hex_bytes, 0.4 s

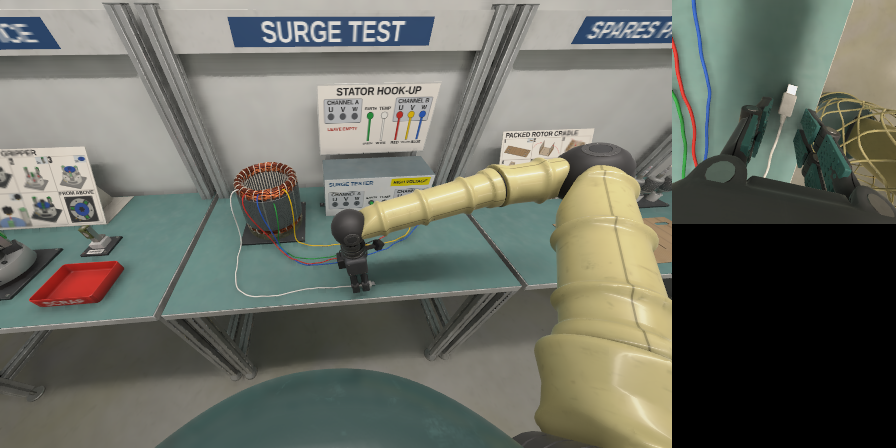R 72 592 383, 18 98 2, 9 0 -100, 40. Camera 629, 0 68 73, 100 0 0

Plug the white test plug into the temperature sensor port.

7E07FE8C07F580381BA49
